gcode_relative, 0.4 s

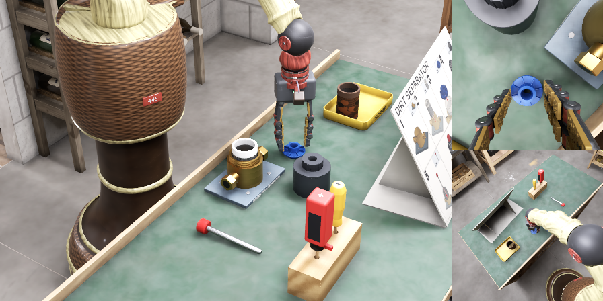R 661 166 45, 1 0 -100, -45 -89 0, 52. Camera 1897 -740 1102, -71 41 -58, 52 85 -3

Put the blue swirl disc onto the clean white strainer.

G91 G1 X-0.6 Y-0.1 Z-4.0 A-0.1 B0.1 C0.0 S41.1
